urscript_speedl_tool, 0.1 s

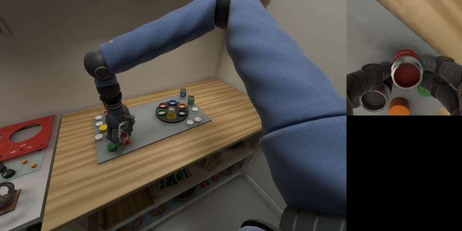R -237 503 443, 0 100 -1, -46 -1 -89, 34, tips 0 -27 175, 15 29 177, -15 29 177. Base. Camera 1434, 0 64 77, 100 0 0

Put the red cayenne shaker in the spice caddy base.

speedl(in_tool([0.007, -0.005, -0.008, 0.00, 0.00, 0.00]), a=5)
rq_move(224)
set_thumb([0.000, 0.015, 0.001])
set_index([0.000, -0.018, 0.000])
set_middle([0.000, -0.010, 0.001])
set_base([0.000, 0.000, 0.00])
